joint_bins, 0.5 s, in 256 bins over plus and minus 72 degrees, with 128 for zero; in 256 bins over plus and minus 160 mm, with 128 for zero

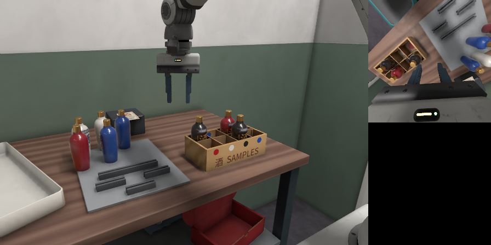R joints -8 26 95 0 59 40, 601 78 189, 1 0 -100, 52 85 1, 40. Torso joints 455. Base. Camera -11 407 363, 82 -46 -33, -49 -87 0

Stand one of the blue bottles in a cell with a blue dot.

111 146 97 127 142 222 93 128 128 128 128
